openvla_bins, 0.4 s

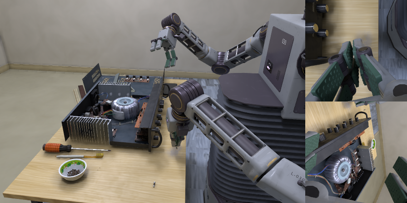R 46 -193 1075, -20 86 -47, -56 -50 -67, 112. L 80 129 841, -6 63 77, 99 -6 12, 4. Camera 558, 0 -89 -45

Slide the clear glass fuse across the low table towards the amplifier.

143 140 119 155 81 154 255 130 110 185 127 137 134 1
